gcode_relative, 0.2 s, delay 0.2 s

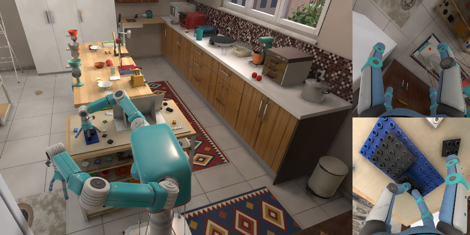R 394 -629 56, 0 -2 -100, -10 99 -2, 7, tips 0 -10 123, 86 0 116, 0 10 123, -90 0 114. L 484 33 267, 0 1 -100, 0 -100 -1, 126, tips 0 73 123, 73 0 123, 0 -73 123, -73 0 123. Base. Camera 265 915 1202, -29 -78 -56, -94 33 4

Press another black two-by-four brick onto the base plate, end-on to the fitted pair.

T1 G91 G1 X0.0 Y0.0 Z0.0 A0.0 B0.0 C0.0 S0.0
